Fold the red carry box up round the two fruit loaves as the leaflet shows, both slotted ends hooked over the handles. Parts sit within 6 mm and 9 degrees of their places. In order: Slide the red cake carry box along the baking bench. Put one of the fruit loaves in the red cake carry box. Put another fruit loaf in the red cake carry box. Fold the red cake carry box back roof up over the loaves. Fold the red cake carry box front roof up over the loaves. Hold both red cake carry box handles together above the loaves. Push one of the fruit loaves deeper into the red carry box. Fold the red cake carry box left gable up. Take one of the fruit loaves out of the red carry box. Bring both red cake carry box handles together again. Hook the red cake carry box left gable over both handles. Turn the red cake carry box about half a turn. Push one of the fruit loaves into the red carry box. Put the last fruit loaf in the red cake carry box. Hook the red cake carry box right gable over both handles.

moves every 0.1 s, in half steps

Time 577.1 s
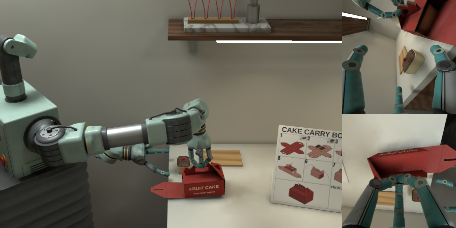C529 R530746591512599500418510557000t500493646i506501645m491505647e502667527 L495755623600506502498565424142t500582647i571459647m429459647e372750650

L461466455559500486500
L467466453561500485500
L469466454563500485500e502500500
L471464454563500485500e506496504
L472464452561500485500e510494505
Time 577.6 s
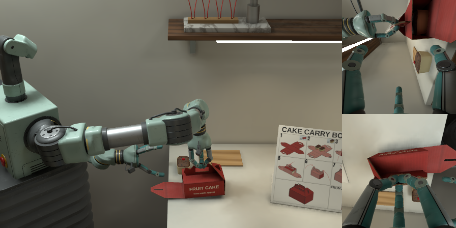C529 R530746591511599500418510557000t500493646i506501645m491505647e502667527 L488749613600495503506591459142t500582647i571459647m429459647e370751650

L476468450559500484500e512494501
L484474443555502484500e520496496
L495480437551504484500e529496488
L509490434539506485500e538500475
L523498434527506486500e543502465
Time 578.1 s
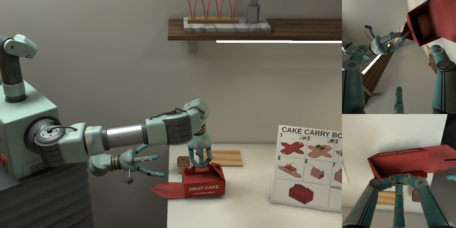C529 R530746591511599499418510557000t500493646i506501645m491505647e502667527 L487745601599484497516598493142t500582647i571459647m429459647e374750648

L535508436513506487500e548504455
L541512441505508490500
L546514453
L549516466500506496500
L550516480
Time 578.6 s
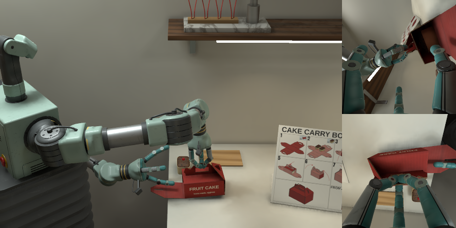C529 R530746591511599500418510557000t500493646i506501645m491505647e502667527 L497748590597478492522598496142t500582647i571459647m429459647e383751639

L549514490
L542510497
L532506500
L518502499
L506500500
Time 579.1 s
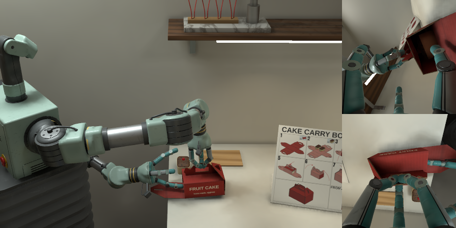C529 R530746591511599500418510557000t500493646i506501645m491505647e502667527 L505750590597478492522598496142t500582647i571459647m429459647e390749634

hold
hold
hold
L506496502
L516496503
L528496506
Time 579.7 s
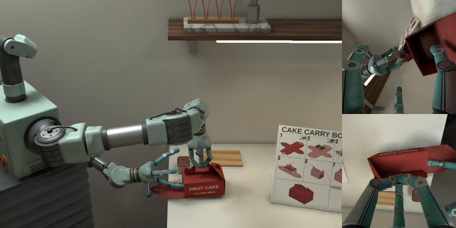C529 R530746591512599500418510557000t500493646i506501645m491505647e502667527 L506750590597478492522598496142t500582647i571459647m429459647e391748634

L537498509
L543498509
L543498509
L535496509
L526496504
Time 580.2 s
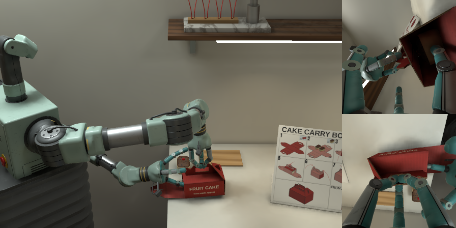C529 R530746591511599499418510557000t500493646i506501645m491505647e502667527 L515750592597478491522597496142t500582647i571459647m429459647e398745631

L520496504
L516494501
L516494501
L514494501
L516496501
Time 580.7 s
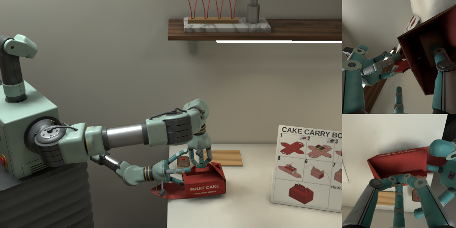C529 R530746591512599500418510557000t500493646i506501645m492505647e502666527 L519750592597478492522598496142t500582647i571459647m429459647e402743629

L514496501
L512494501
L508494501
hold
L500496500
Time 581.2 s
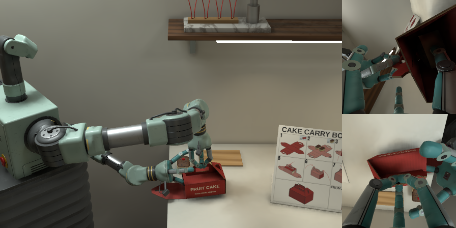C529 R530746591512599500418510557000t500493646i507501645m492505647e502666527 L522750592597478492521598496142t500582647i571459647m429459647e404741627

hold
hold
hold
L492496499502496498500
L486498499504492496500t500501500
L480498500508488495500
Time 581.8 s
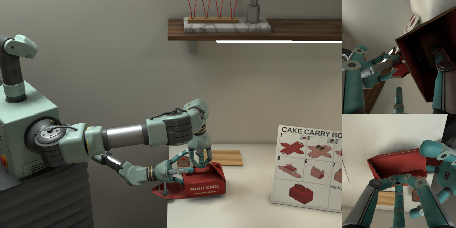C529 R530746591512599500418510557000t500493646i506501645m492505647e502666527 L521750592597478493522598497142t500582647i571459647m429459647e404742626

L477498506510486495500e492510493
L483496511510488497500
L491498513508490499500t500499500
L499496510506494498500
L504496506
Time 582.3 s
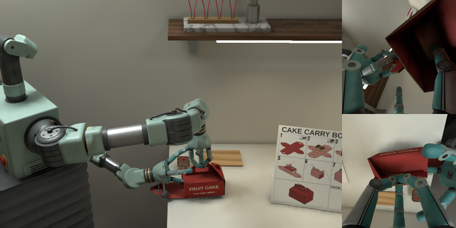C529 R530746591511599499418510557000t500493646i506501645m492505647e502667527 L519751594597476499524597505142t500582647i571459647m429459647e402743626

L508494503
L510494501
L510494501
L508494501
L506494500
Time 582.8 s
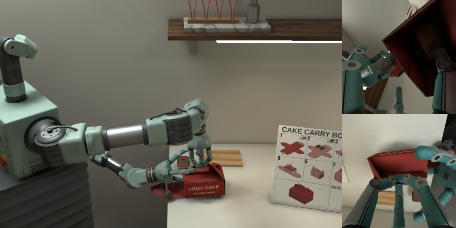C529 R530746591512599500418510557000t500493646i506501645m491505647e502666527 L522750594597476499524597506142t500582646i571459647m429459647e404742624

L504494498
hold
hold
hold
hold
L500496500
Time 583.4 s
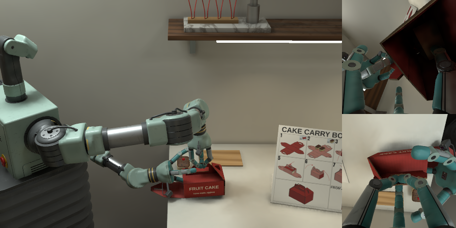C529 R530746591512599500418510557000t500493646i506501645m491505647e502666527 L523750594597476499524597506142t500582646i571459647m429459647e405742624

L502494500498502500500
L504494500
L506494500496504502500
L506494500496506502500
L508494501496506502500
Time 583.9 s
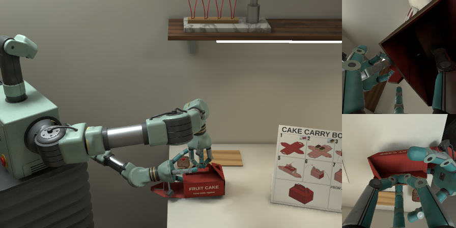C529 R530746591512599500418510557000t500493646i506501645m491505647e502666527 L524750594597477497523597504142t500582646i571459647m429459647e406740624

L508496501496506502500t500499501
L508496501
L506494500498504500500
L504494500498504500500t500499500
hold
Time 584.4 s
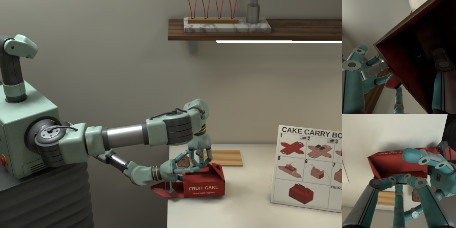C529 R530746591512599500418510557000t500493646i506501645m491505647e502666527 L527750594597478495522597501142t500582647i571459647m429459647e408738624

hold
hold
Lt500499500
hold
hold
L484496499498500500500t500491500i493504500m507504500
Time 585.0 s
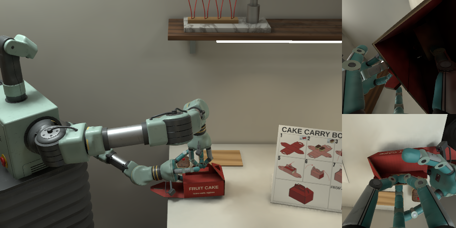C529 R530746591511599499418510557000t500493646i506501645m491505647e502666527 L527750594597478494522597501142t500582647i571459647m429459647e408738624

L468496500t500488500i490506500m510506500
L440498499498502502500t500488500i490506500m509505499
L418498498t500492500i491505500m508505499
L400500494502504500500t500494500i496502500m508505500
L390498492t500495500i496502500m504502500
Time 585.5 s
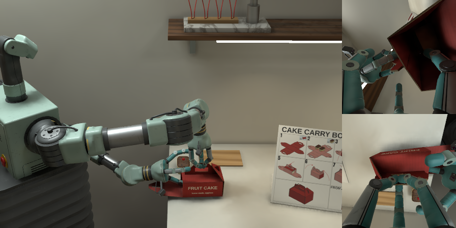C529 R530746591511599499418510557000t500493646i506501645m491505647e502667527 L515751593598479494521598500116t500566647i557467647m443467647e398745631

L388494493t500496500i497502500m503502500e420534550
R496496498e500500506 L388488499500502500500t500498501i489507501m510506501
R496496496502500498500e500498500 L394480516498500502500t500502500i498501500m502501500
R496496494504500498500e501500492 L401476537496498506500t500497500i493504500m507504500
R496496494506500498500e501502486 L417476558489496509500t500499499i503498499m496498499
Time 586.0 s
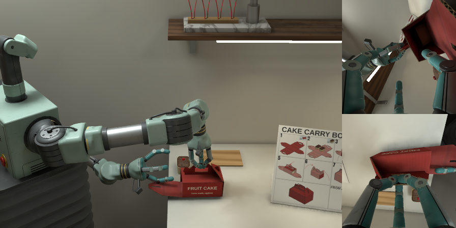C529 R530746591512599500418509557000t500493646i506501645m491505647e502666526 L494749595598481493519598499104t500563647i551471647m450471647e381750642

R496496494 L438482576479496512500
R496496496506500500500 L468496578461496515500
R496496496 L492512574444498518500
L511526565433498517500
L524530560427498516500e492506495
